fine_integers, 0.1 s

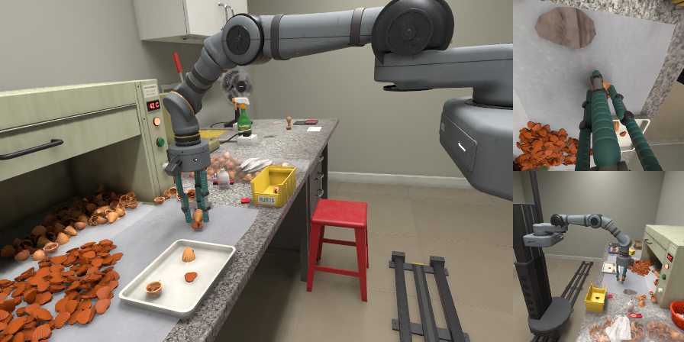R 700 -101 789, 0 0 -100, -71 -71 0, 39. Base. Camera 269 562 1163, 34 -88 -32, -94 -33 -7
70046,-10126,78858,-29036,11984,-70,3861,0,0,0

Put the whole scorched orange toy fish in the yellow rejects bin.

69960,-10178,82658,-29042,11983,-58,3592,3,2,0
